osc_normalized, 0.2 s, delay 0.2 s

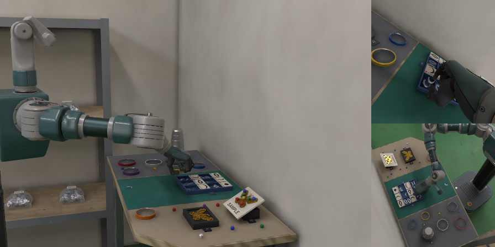R 600 -107 34, 14 1 -99, 95 -30 13, 8, tips 18 31 107, 18 63 108, 7 44 70, -10 40 64, -22 40 57. Base. Camera -128 -1411 573, 48 85 -22, 87 -49 1

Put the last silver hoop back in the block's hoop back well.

[-0.290, 0.056, 0.016, -0.034, -0.018, 0.167, 0.83, 0.000, 0.000, 0.000, 0.000, 0.000, 0.000, 0.000, 0.000, 0.000, 0.000, 0.000, 0.000, -0.001, -0.006, 0.004, 0.000, 0.000, 0.000]
